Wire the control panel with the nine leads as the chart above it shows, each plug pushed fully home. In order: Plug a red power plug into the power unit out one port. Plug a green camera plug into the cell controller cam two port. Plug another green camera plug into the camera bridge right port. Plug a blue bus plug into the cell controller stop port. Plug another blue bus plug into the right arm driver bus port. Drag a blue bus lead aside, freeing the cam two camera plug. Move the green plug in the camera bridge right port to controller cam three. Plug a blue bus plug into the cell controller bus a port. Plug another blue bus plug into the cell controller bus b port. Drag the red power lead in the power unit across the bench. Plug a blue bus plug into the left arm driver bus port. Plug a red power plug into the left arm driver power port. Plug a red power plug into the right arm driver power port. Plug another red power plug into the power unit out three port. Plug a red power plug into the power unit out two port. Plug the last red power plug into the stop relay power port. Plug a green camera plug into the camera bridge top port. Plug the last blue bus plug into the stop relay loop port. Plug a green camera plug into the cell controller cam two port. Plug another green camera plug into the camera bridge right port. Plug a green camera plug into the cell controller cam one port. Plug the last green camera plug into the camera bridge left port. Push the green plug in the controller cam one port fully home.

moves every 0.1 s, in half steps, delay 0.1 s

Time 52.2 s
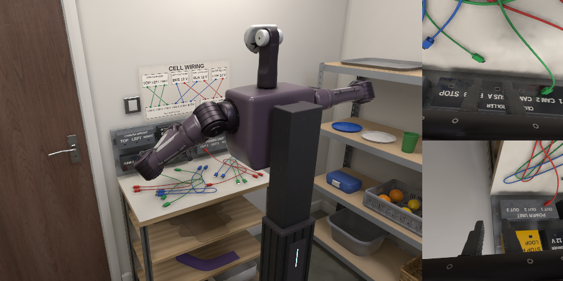C521 R574647657450564558424499435026e666573576 L451668614469578555412500452031e441624501

hold
hold
hold
hold
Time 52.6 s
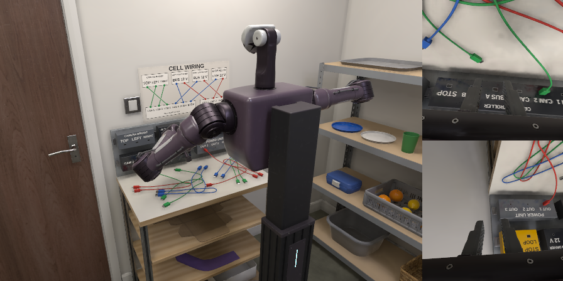C521 R573647656450564558424500435026e666573575 L450669613470578555412500452031e441624501

hold
hold
hold
hold
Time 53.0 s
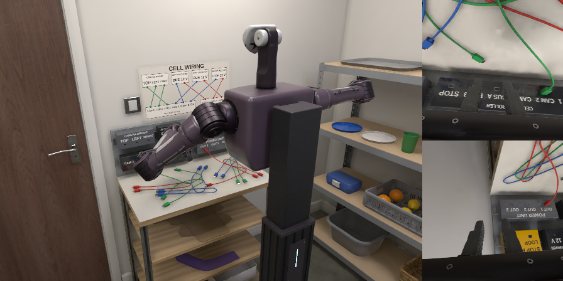C521 R574647656450564558424500435026e666573575 L451668613469578555412500452031e441624501

L512508507502494501500
L526518519503486502500
L532522525505480503500
L532522525505474503500
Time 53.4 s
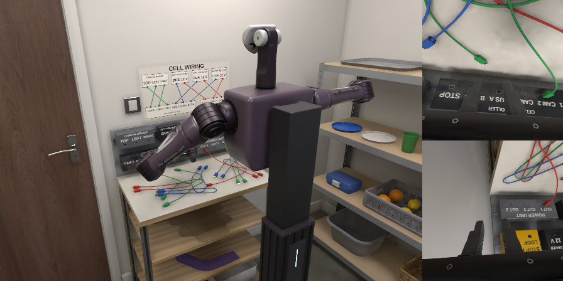C521 R573647656450564558424499435026e666573575 L455672617464576554417500444031e444626506

L527518517503468502500
L521512512502466501500
L512508507502464501500
L510506503500464500500
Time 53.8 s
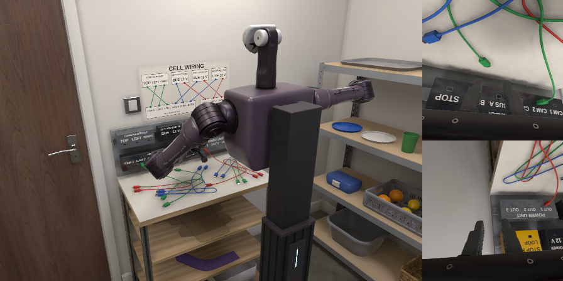C521 R573647656450564558424499435026e666573575 L460675621450575544434500425031e451630516

L508504502500464500500
L508506502500464500500
L507506504500464500500
L506504506500466500500
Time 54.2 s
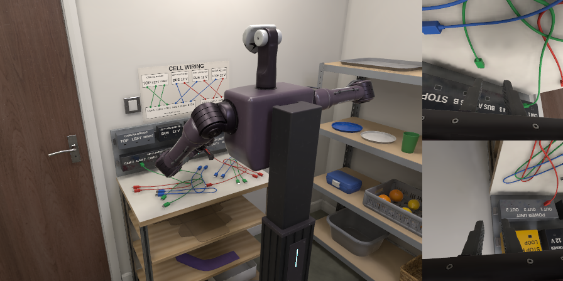C521 R573647656450564558424499435026e666573575 L462677622440575528457500409031e459632524

L503506511500472500500
L496512516500476500500
L486518524500484500500
L479520534501492498500
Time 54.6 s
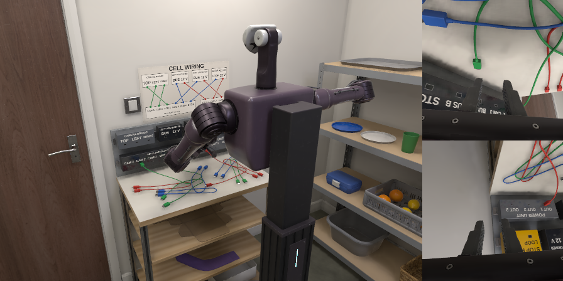C521 R574647656450564558424499435026e666573575 L461680626436575516475500403031e466630533

L474522538501496498500
L474522538
L478518531
L484512521
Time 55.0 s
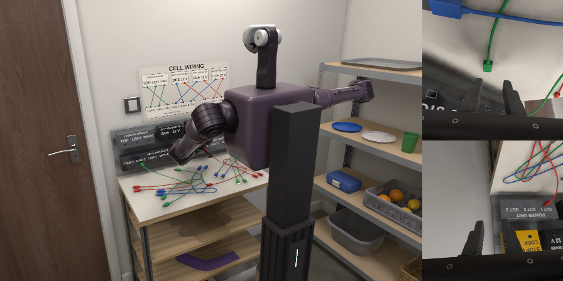C521 R573647657450564558424499435026e666573575 L455685635436576515477500403031e469625540

L491506509
hold
hold
L499498497
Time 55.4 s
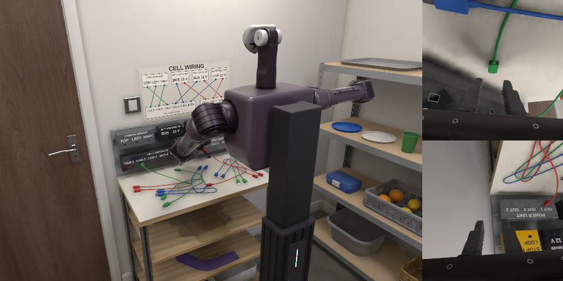C521 R573647656450564558424500435026e666573575 L454686636436576515476500403031e470625541

hold
L494506499
L487516499501502503500
L481526501
L481530501501502503500
